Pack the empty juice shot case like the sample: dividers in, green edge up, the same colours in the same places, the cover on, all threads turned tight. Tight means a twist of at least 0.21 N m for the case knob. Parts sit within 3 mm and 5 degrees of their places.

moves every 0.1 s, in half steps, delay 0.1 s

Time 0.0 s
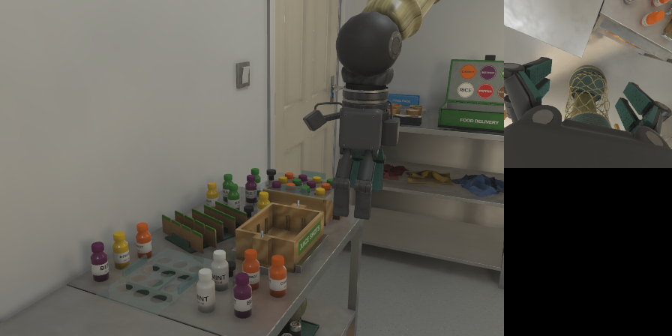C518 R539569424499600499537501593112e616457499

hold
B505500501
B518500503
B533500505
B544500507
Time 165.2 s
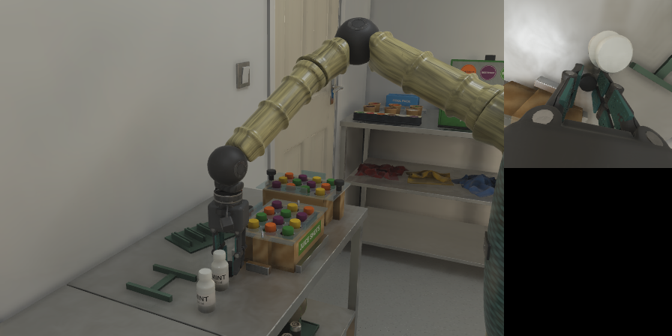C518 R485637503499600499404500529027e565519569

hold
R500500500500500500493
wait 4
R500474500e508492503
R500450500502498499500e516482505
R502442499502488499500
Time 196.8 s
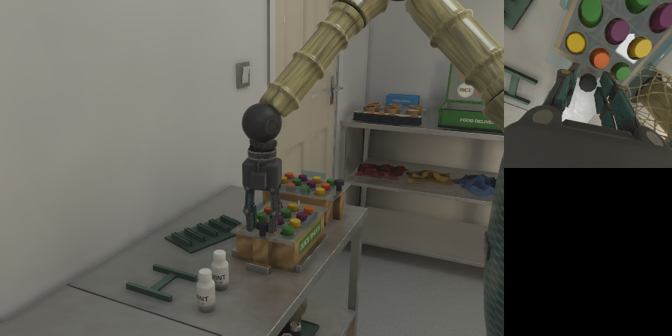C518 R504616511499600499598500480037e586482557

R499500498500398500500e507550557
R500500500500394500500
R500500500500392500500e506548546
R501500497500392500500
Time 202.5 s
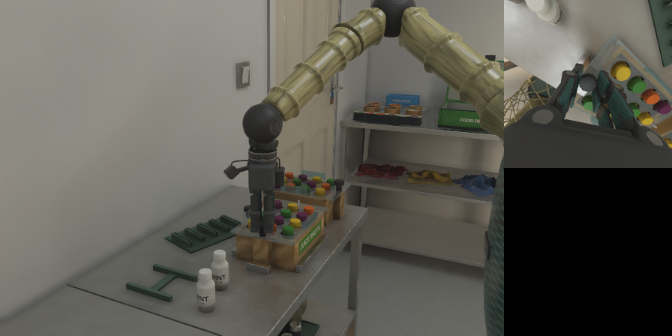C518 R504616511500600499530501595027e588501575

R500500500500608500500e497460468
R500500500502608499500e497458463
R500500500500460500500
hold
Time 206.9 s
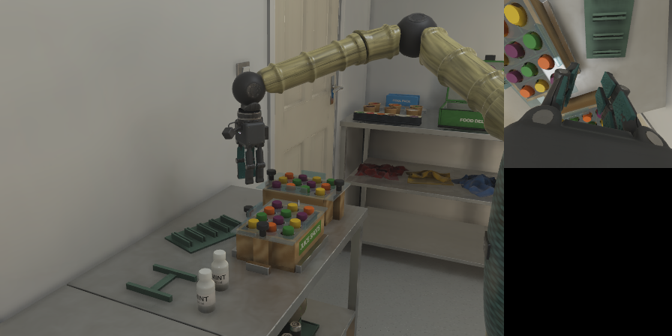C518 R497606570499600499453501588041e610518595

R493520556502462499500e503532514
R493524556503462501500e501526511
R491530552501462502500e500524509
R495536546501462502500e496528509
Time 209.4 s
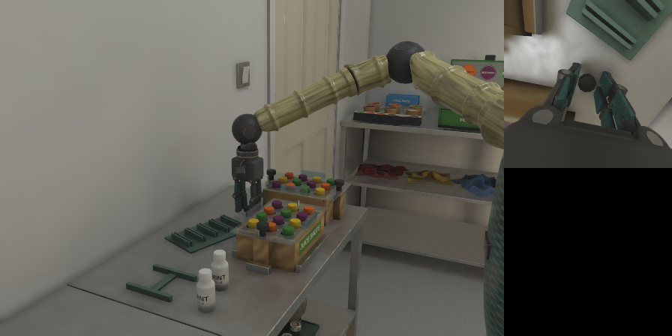C518 R495637589500600499415500553027e606536600

hold
hold
R501498497500500500492
hold
hold
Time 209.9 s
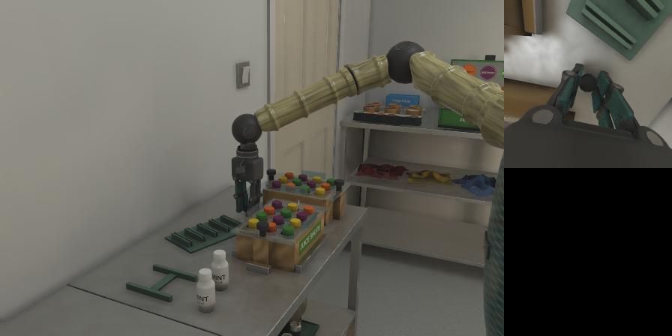C518 R495637589499600499415500553027e606536600

hold
R499474498
R499446498e513484500
R501418497502498499500e518478500
R502410499502494499500
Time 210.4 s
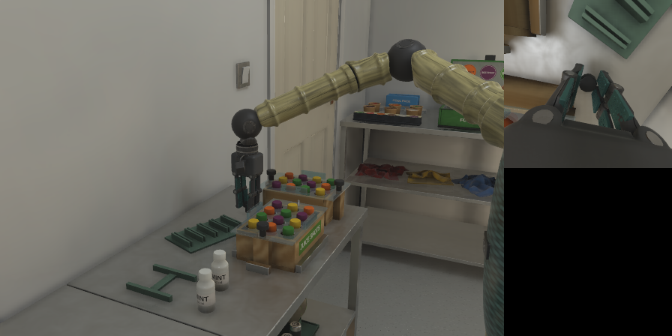C518 R495630589499600499415500553027e609533600

R504428498500480500500
R504454495500468500500
R509468491500462500500
R510470488500462500500
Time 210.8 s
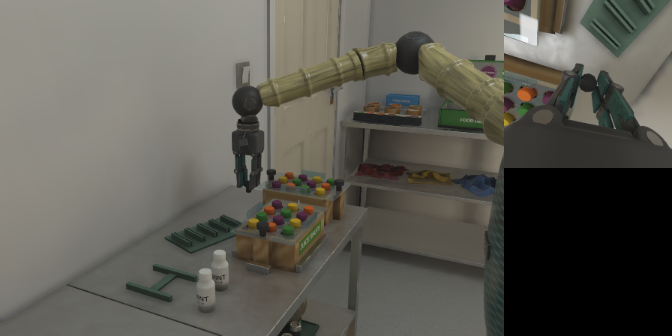C518 R496616588499600500407499537027e612529600

R515472485500462500500
R520476483502462499500e519502506
R522480482500462500500e522504507
R522482482500462500500e522504507
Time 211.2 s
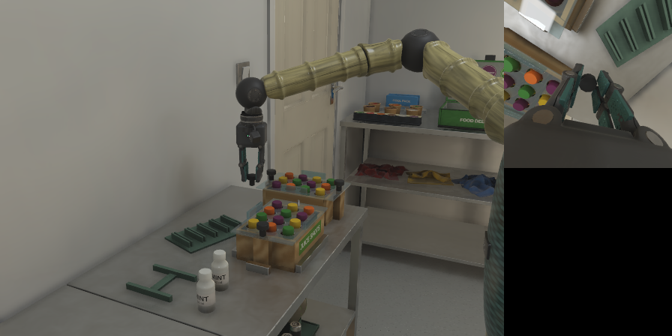C518 R499610585499600500400499509027e617528601

R523484479500460500500
R525486478499462498500
R525488478499462498500
R525490478500462500500
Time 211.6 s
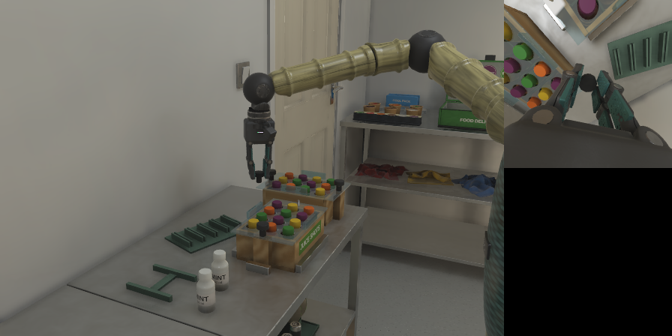C518 R504607581499600499402499480027e621528602

R526490477500462500500
R528492476500462500500e522510507
R526494477500462500500e520512508
R525494478500462500500e519508506
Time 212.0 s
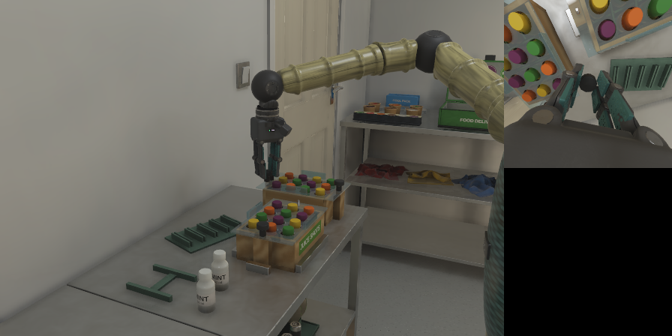C518 R510605576499600500412499453027e626530604

R525496478502462499500e516508505
R526496477502462499500e518506504
R525496475499462498500e518506504
R525496475499462498500
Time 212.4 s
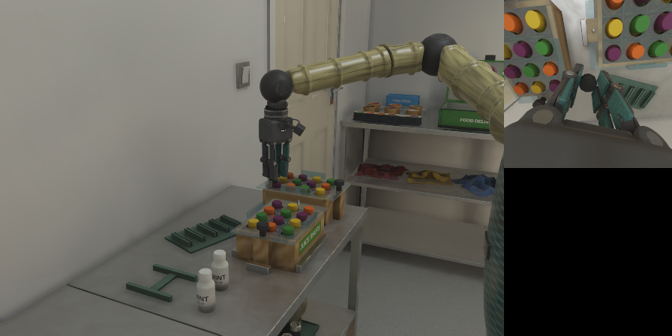C518 R515605572499600501427500432027e630531604

R526498477500462500500
R526498477500462500500
R526498477500462500500
R526498477500462500500
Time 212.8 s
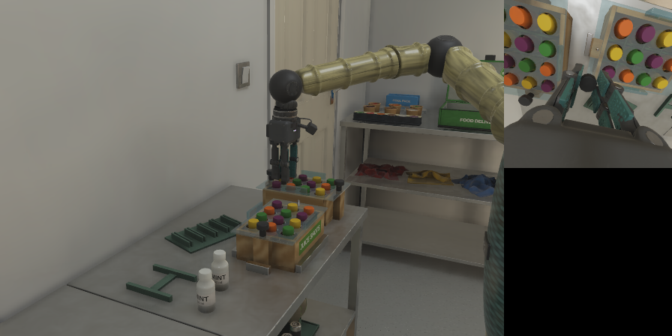C518 R521604566499600500452500412027e635533605

R526502477499462498500
R525506478499462498500
R521514480500462500500e512516505
R517520484500464500500e510518506
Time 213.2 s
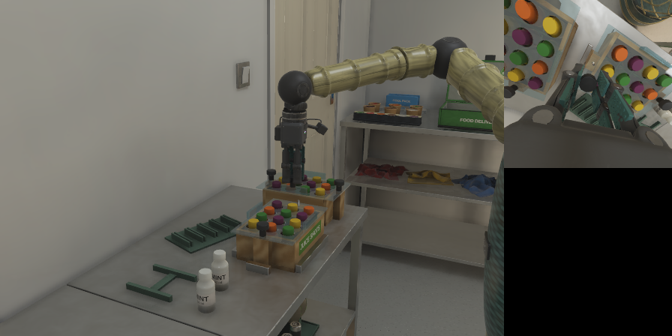C518 R526605562499600500476500403027e637534606

R511524492500468500500e505514504
R504522495500474500500e502512504
R503518496500484500500
R501516497500492500500
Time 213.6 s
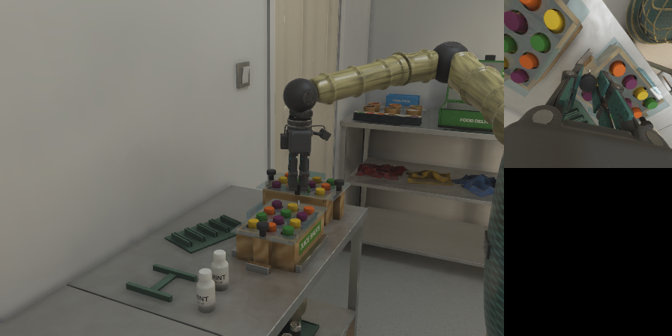C518 R529610560499600500502500400027e639537607

hold
R499502498
hold
hold
hold
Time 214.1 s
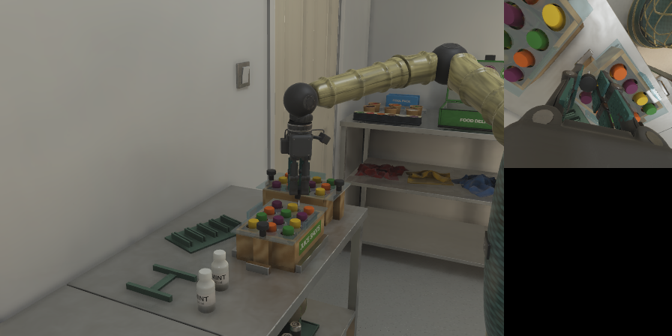C518 R529612560499600500504500400027e638538607

R502500499
R504502498
R503506496
R501510497
R500510500
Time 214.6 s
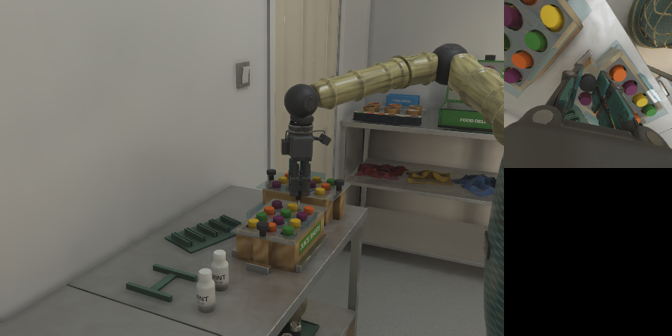C518 R529613560499600500504500400027e639538607

R500510500
R499510498
R499510498
hold
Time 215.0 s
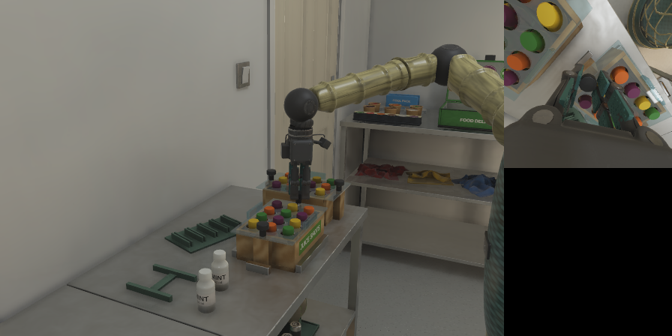C518 R529615560499600500504500400027e638538607

hold
hold
R499506498500542500500
R499506498500584500500
R500506500500600500500e497500499
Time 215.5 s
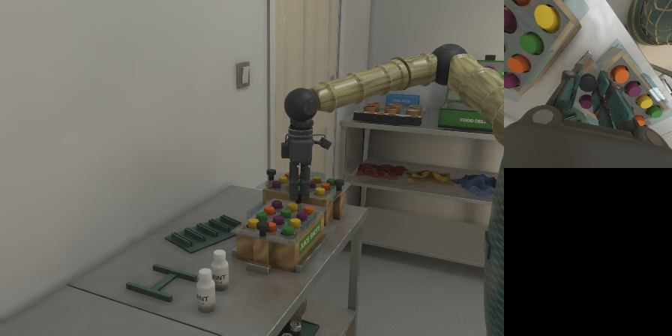C518 R529615560499600500483500401027e638537607

R500506500500604500500
R500506500498602501500
R500506500498602501500e499496498
R500506500498604501500
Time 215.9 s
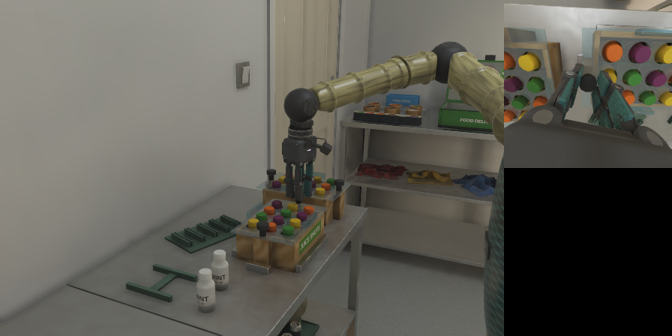C518 R529615560499600500420499440027e638536607

R500504500498602501500e499498498
R500504500498602501500
R500504500498602501500e502496499
R500504500500604500500
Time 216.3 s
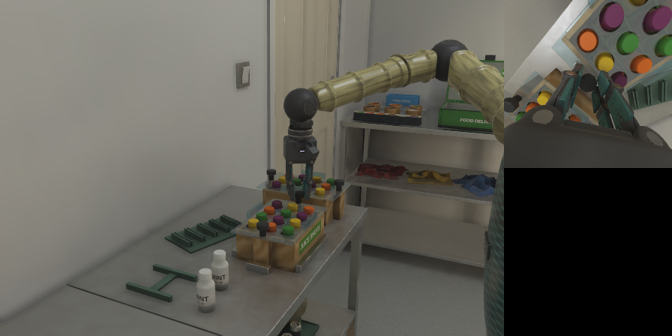C518 R529615560499600500400499502027e638535606

R500504500500602500500e500496500
R500504500500602500500
R502504499500602500500
R502504499500604500500e502496499
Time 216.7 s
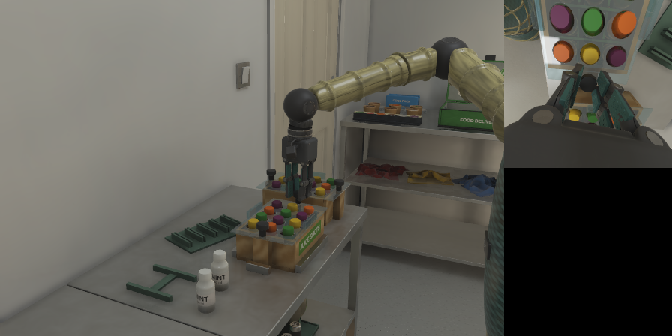C518 R529615560499600500429500570027e637533606

R502504499500604500500
R502504499498604501500
R502504499500602500500e502494499
R502504499500602500500
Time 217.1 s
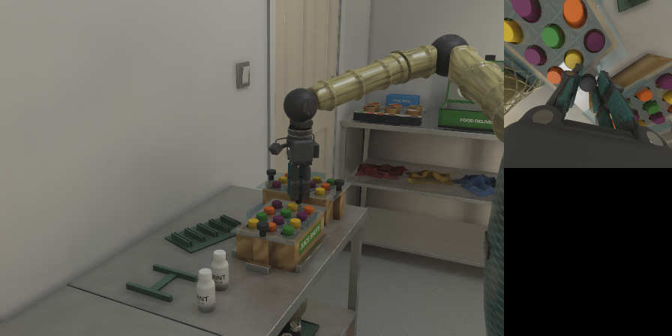C518 R529615560499600500507500600027e637531605

R502504499498602501500e498492496
R502504499500602500500e499494498
R502504499498604501500
R502504499498602501500
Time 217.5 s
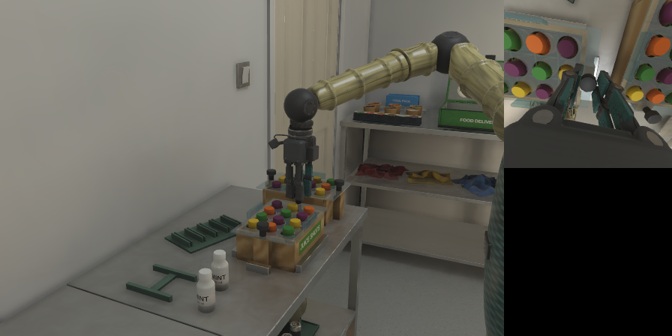C518 R529615560499600500574500568027e637529605

R502504499498602501500e501490497
R502504499498602501500e502496499
R502504499498602501500
R502504499498586501500e501492497
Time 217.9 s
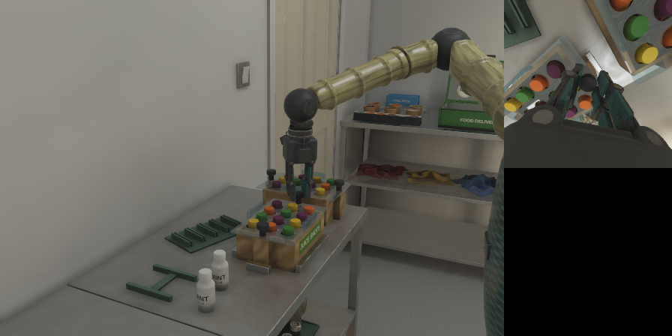C518 R529615560499600500600501499027e637526604

R502504499500558500500
R502504499500540500500
R502504499500536500500e500500500
R502504499500536500500
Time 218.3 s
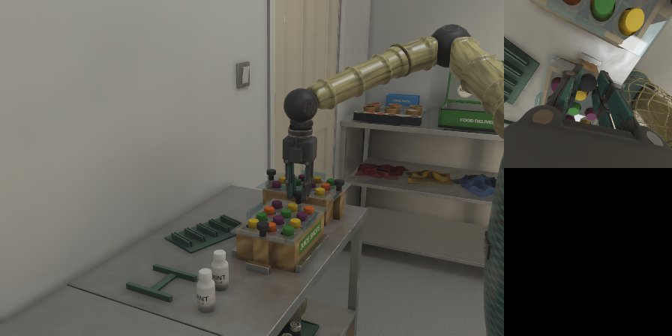C518 R529615560499600500591501458027e636525603

R502504499498534501500
R502504499500532500510
R502504499500520500500
hold
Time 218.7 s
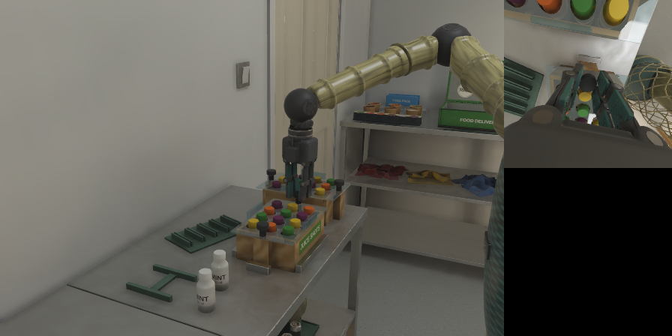C518 R529616560499600500578501438036e636524603

hold
R499498498500496500500
R499500498500482500500e502508504
R499500498500462500500
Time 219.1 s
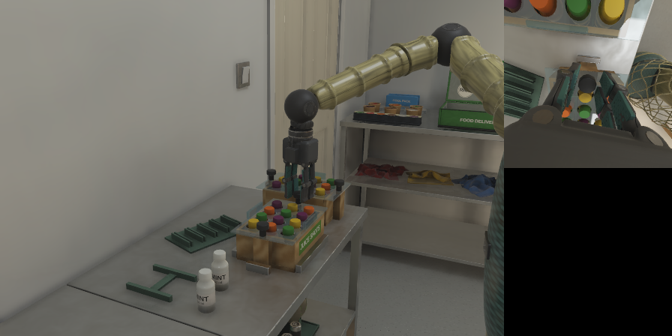C518 R529616560499600500579501439037e637525603

R500500500500432500500e502512504
R500500500500408500500
R499500498502398499500e501516506
R499500498502396499500
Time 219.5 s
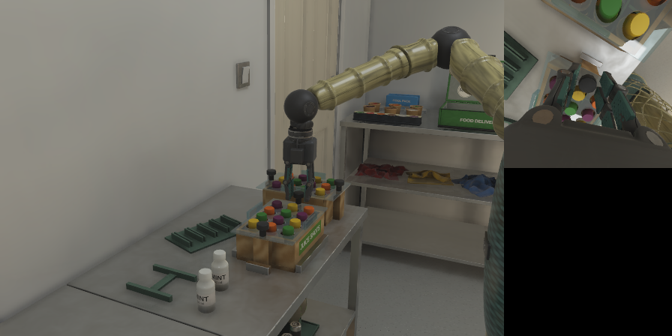C518 R529616560499600500599501490037e637527604

R499500498500396500500
R501498497500396500500e505512504
R501498497500396500500
R500500500500396500500e502514504
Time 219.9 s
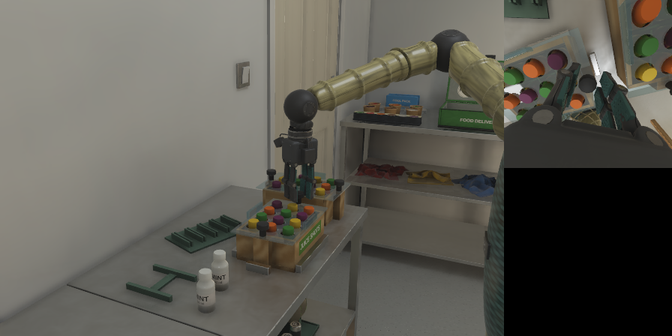C518 R529616560499600500578501563037e637530605

R500500500502396499500
R500500500502394499500e500514504
R499498498500396500500
R501500497500396500500
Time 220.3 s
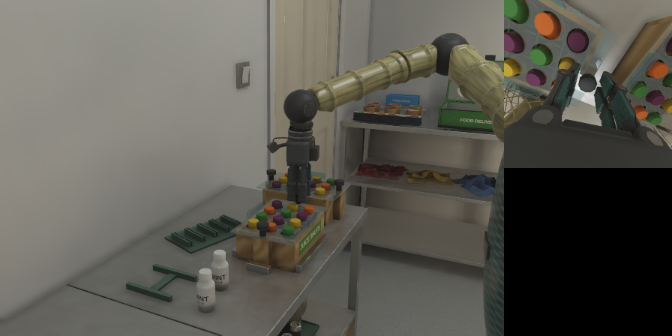C518 R529616560499600500510500599037e637532606

R499498498500396500500e501506502
R499498498500394500500
R499500498500396500500e502512504
R502500499502396499500
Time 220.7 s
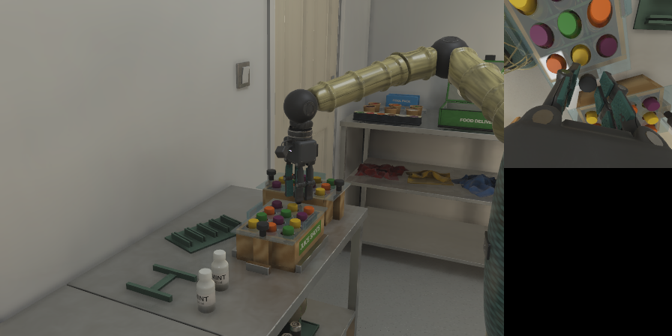C518 R529616560499600499437500578037e638534606

R502500499502396499500
R499498498501396502500e504508503
R499500498500396500500
R500500500500396500500e502512504
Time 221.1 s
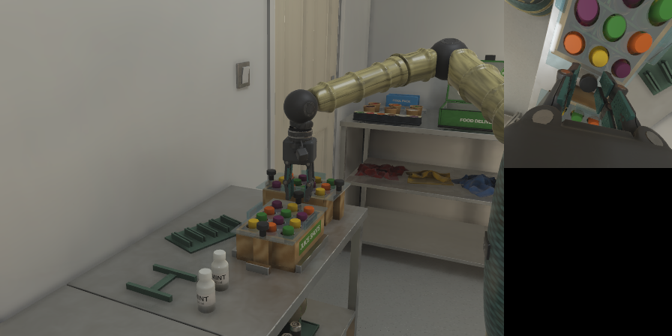C518 R529616560499600500401499511037e638535606

R499500498500396500500
R501500497500396500500
R500498500500396500500e501510502
R500498500500396500500
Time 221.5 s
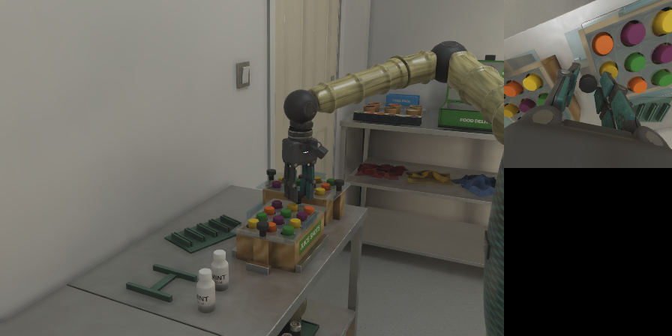C518 R529616560499600500422499438037e638537607

R500500500500396500500
R499500498503394501500e498506501
R501500497503398501500
R501500497500430500500
